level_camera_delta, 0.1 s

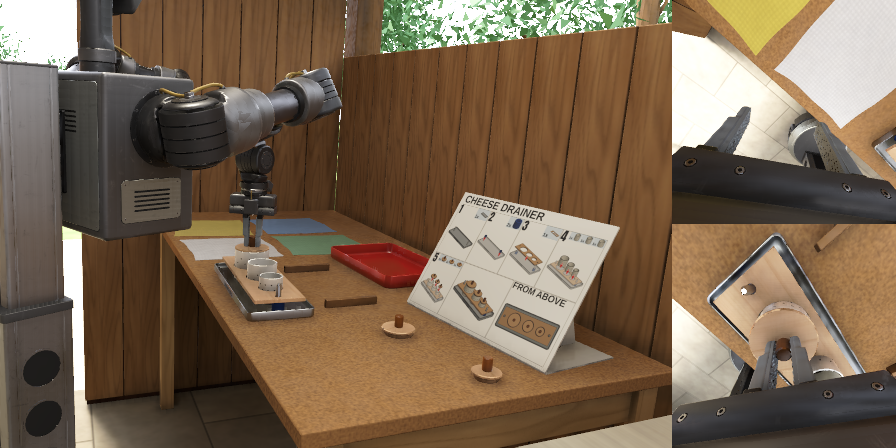R -190 354 1502, 0 100 0, 100 0 -5, 17. L -472 256 1861, 0 100 0, 79 0 -61, 80. Base. Camera 458, 1 19 98, 100 -6 0

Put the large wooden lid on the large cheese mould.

R500500500500500500525 L500500500 B500500500
